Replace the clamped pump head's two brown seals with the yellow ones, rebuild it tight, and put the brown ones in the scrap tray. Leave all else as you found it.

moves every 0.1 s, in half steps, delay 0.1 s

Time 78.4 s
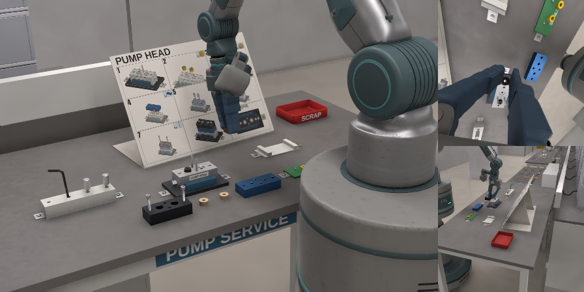C523 R509643607511598483546479414014e534508564

R586502584511500499500
R583504587511500499500
R578504590511500499500
R575504594509500500500
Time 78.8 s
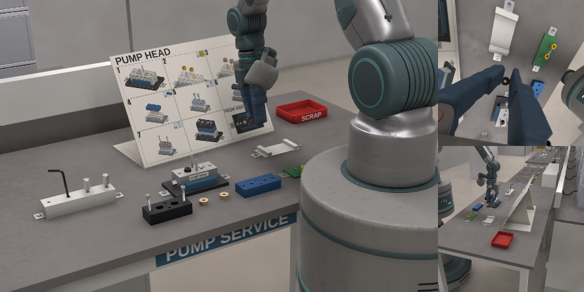C523 R526644625511599489546485413014e543509571

R570504597509500500500
R565504599509500500500
R560504604511500499500
R557504606511500499500
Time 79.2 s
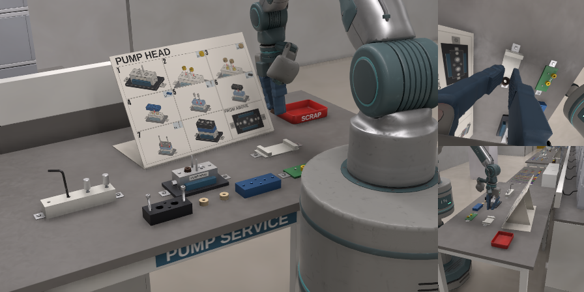C523 R540645644510599494546489412014e551515579

R551504607509500500500
R545504609509500500500
R542504611509500500500
R542504611511500499500
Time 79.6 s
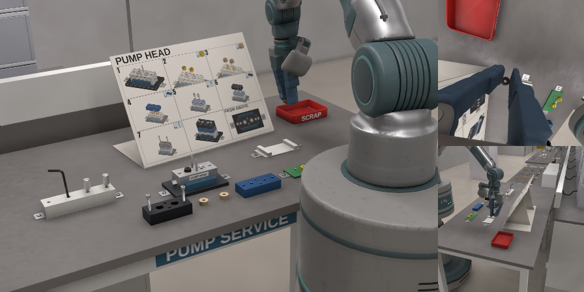C523 R550646666510599498546494411014e557525588

R539506610511498499500
R537514607511498499500
R533524598510500502500
R522538569510500502500
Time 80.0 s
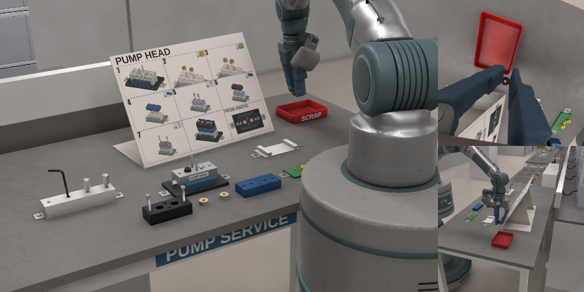C523 R558649689511599504547498412014e561542598

R512544537
R502530512
hold
hold
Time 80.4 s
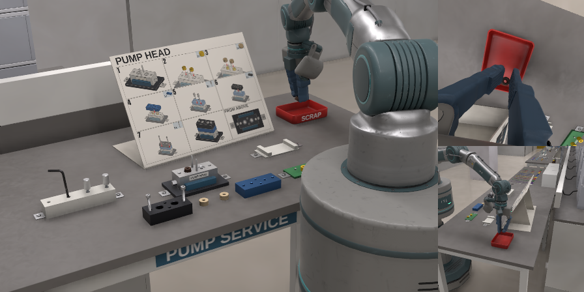C523 R561656696510599507547501412014e563557602

R498498496
hold
hold
R498496496
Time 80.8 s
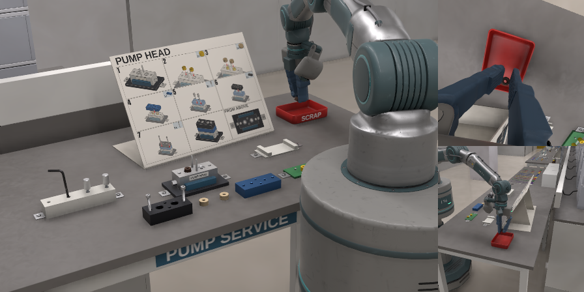C523 R561656696510599507547502412014e563557602

R496496493
hold
R497496495
hold
hold
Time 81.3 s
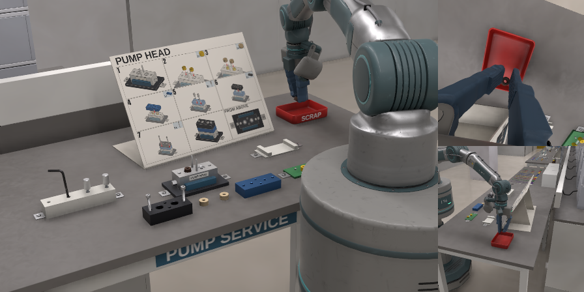C523 R560656696510599507547502412014e563556602

R516500505
R533506512
R547520521
R547532521
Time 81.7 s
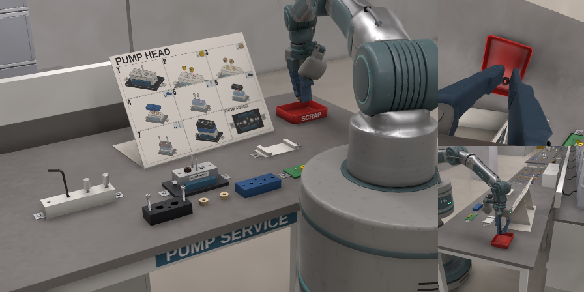C523 R564657698510599507547502412014e564559603

R534540514
R519540506
R504530500
R501518497502500499511
